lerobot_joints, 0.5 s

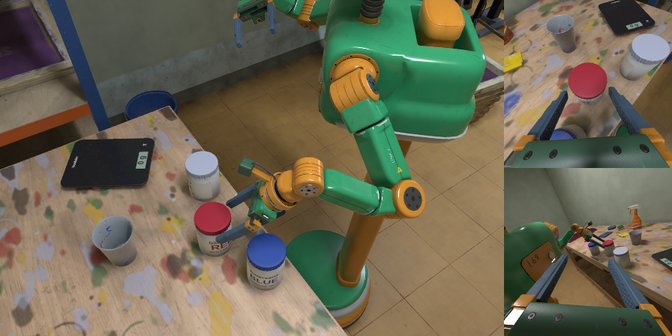R joints 33 45 -10 101 -46 90 -31, 303 -79 272, -20 97 -14, 89 12 -44, 80. L joints -42 31 61 137 -112 77 -9, 289 357 100, 66 -1 -75, -2 -100 -1, 80. Torso joints 846. Camera 160 806 791, 11 -65 -75, -99 -17 0
{"right_j1.pos": 33.4, "right_j2.pos": 45.5, "right_j3.pos": -9.7, "right_j4.pos": 100.7, "right_j5.pos": -45.6, "right_j6.pos": 90.0, "right_j7.pos": -30.6, "right_grip.pos": 100, "left_j1.pos": -42.1, "left_j2.pos": 31.2, "left_j3.pos": 61.3, "left_j4.pos": 137.2, "left_j5.pos": -112.4, "left_j6.pos": 77.5, "left_j7.pos": -9.0, "left_grip.pos": 100, "t1.pos": 845.6}

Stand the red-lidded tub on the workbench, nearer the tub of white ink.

{"right_j1.pos": 33.3, "right_j2.pos": 45.4, "right_j3.pos": -9.8, "right_j4.pos": 100.5, "right_j5.pos": -45.8, "right_j6.pos": 90.0, "right_j7.pos": -30.9, "right_grip.pos": 100, "left_j1.pos": -47.7, "left_j2.pos": 33.2, "left_j3.pos": 87.0, "left_j4.pos": 142.1, "left_j5.pos": -92.1, "left_j6.pos": 89.2, "left_j7.pos": -6.1, "left_grip.pos": 100, "t1.pos": 846.9}
